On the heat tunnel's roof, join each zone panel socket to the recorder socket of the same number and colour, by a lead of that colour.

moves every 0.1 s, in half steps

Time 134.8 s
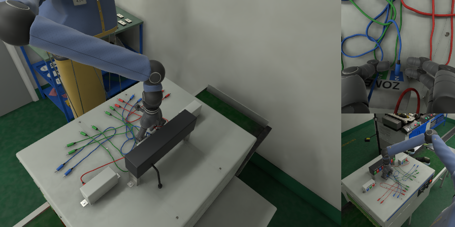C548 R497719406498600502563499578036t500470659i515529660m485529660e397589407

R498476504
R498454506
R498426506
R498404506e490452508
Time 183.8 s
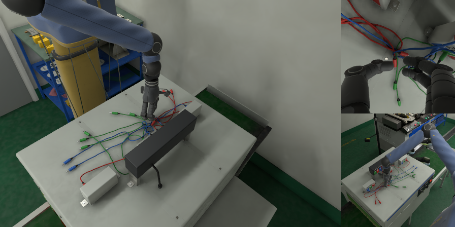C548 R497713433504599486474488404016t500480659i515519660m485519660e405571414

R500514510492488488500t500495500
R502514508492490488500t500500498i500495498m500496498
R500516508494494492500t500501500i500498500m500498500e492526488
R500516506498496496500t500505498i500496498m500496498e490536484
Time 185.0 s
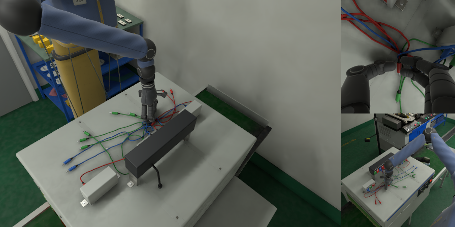C548 R498720435513598484474487404010t500484659i515515660m485517660e401583410

hold
R500506510m500498502
hold
Rm500498500
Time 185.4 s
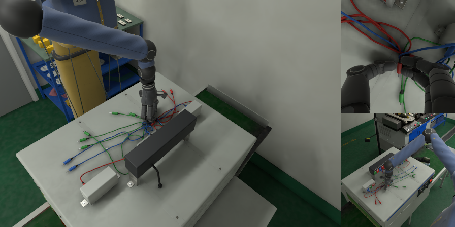C548 R498721436512598485470489405010t500484659i515515660m485517661e402584409

Rm500498500
hold
Rm500498500
Rm500498499
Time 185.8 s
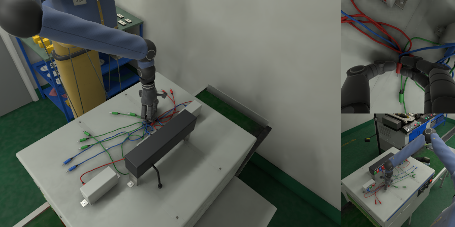C548 R498721436513598485470489405009t500484659i515515660m485515661e401584409

R500498502500500502500t500505500i500495500
R502502500502500508500
R504502498502498510500t500505500i500495500
R504500500502498508500t500501499i500498499m500498499
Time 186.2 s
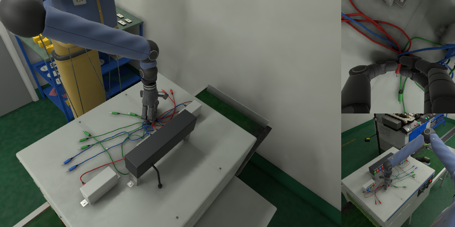C548 R498721436509599486471489405004t500487659i515512661m485514660e404584410

Rt500508494i500492495m500492496
Rt500515489i500486492m500486493
R498500502t500520486i500483489m500483490
Ri500483490
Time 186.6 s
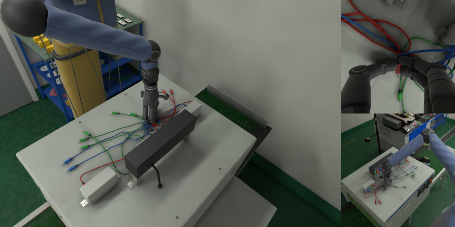C548 R499722435507599486471489405003t500487659i515511660m485514660e405584411

hold
Rm500482490
hold
hold
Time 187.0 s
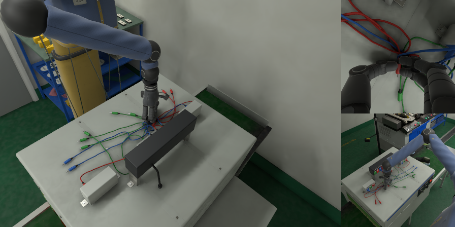C548 R499722435507599486471489405003t500487659i515511661m485514660e405584411

R500498504
hold
hold
hold
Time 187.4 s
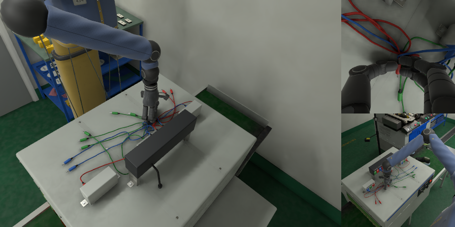C548 R499722435507599486471489405003t500487659i515511661m485514660e405584411

hold
hold
hold
hold
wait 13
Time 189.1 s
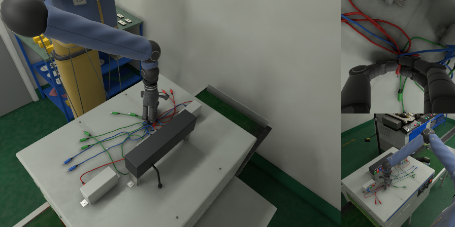C548 R499721435507599487471489405003t500487659i515511661m485514660e405584411

hold
hold
hold
hold
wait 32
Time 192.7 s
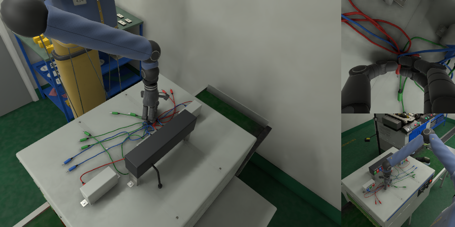C548 R499721435507599487471489405003t500487659i515511661m485514660e405584411

hold
hold
hold
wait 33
R490482506
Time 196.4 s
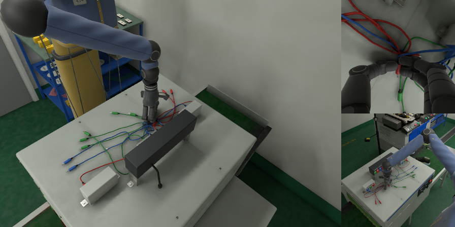C548 R498721436507599487471489405002t500487659i515511661m485514660e405584411

R476466509
R450456513500502500500t500517489i500486492m500484492
R426456518500512500500t500514491i500488493m500486494
R418462518498540502500m500486493e447496481
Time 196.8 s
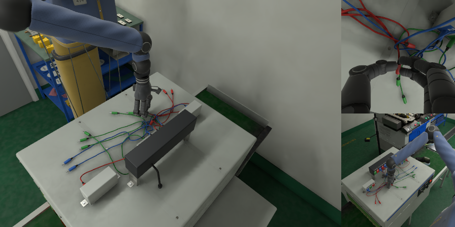C548 R487713438507599486465489407002t500487659i515510661m485514661e396579408

R420470518498570504500t500517488i500486491m500484491e472506489
R430482516498586506500t500519486i500484489m500482490e490506494
R440486516500592506500t500520486i500483489e498498500
R446488511500598506500e506466512
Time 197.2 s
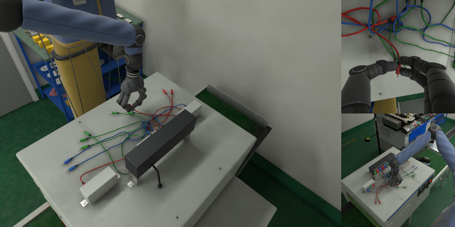C548 R474710440497599485423488437002t500487659i515510661m485514661e391578407

R446486505500598506500m500481490e500458514
R450484497500596506500e482480500
R450486491502596506500e472484497
R455488481504598506500e462488493
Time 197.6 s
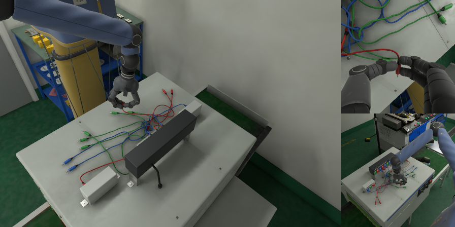C548 R461707439483598494402484511002t500487659i515510661m485514661e388572408

R463488473504596504500e446506483
R471490463504596504500e435528476
R479490457504596504500e431536474
R489492454506596502500e429540476
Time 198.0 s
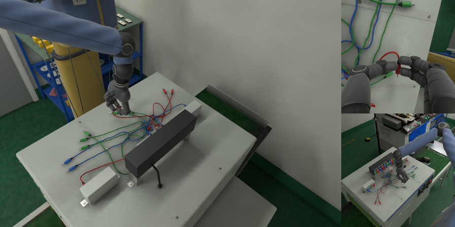C548 R456705431482598510432480571002t500487659i515510661m485514661e375575404

R495492454504594500500e427542478
R501496452504594500500e429544480
R507498450504594500500e436544484
R515500450504596498500e436546486
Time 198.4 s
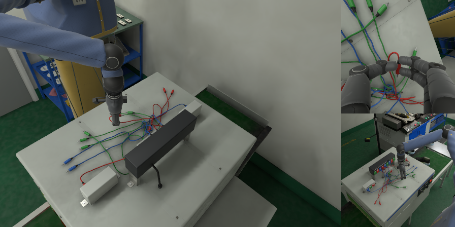C548 R457705420494597522493477597002t500487659i515510661m485514661e360583400

R523504451504596496500e438550488
R533506453502594496500e448550489
R545512451502592496500e464550491
R557520446500574496500e498540494
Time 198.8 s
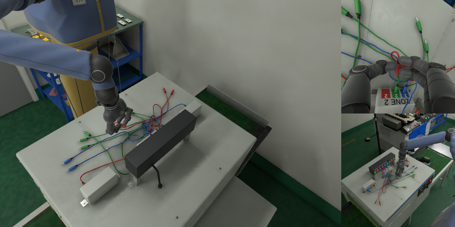C548 R465707409511597523554475580002t500487659i515510661m485514661e350592398

R565530444500548496500e528542495
R561540452498524496500e538546495
R545544463498508498500
R531530473
